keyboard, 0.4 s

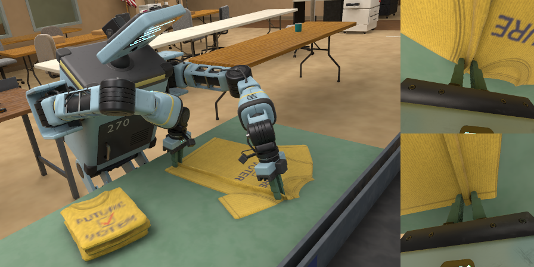R -155 637 1169, -13 99 11, -62 0 -79, 17. L 184 636 905, 21 96 -16, 62 -1 79, 14. Base. Camera 1453, -4 41 91, 99 10 0

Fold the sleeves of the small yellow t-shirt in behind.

R> x4 L> x4
